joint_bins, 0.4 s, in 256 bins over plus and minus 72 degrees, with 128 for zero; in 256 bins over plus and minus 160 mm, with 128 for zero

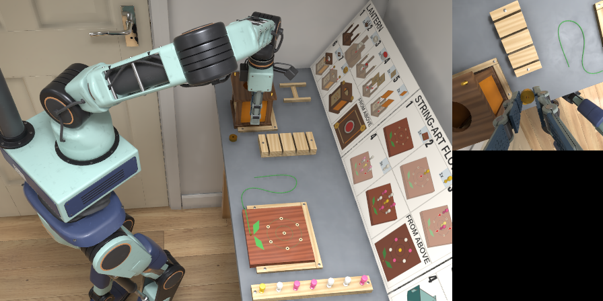R joints 72 55 71 111 -60 63 -108, 453 -165 134, 0 0 -100, -72 -69 0, 24. Torso joints 405. Base. Camera -308 -749 1061, 49 44 -75, 69 -72 3

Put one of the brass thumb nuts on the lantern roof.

114 139 139 103 125 150 55 35 128 128 128 128
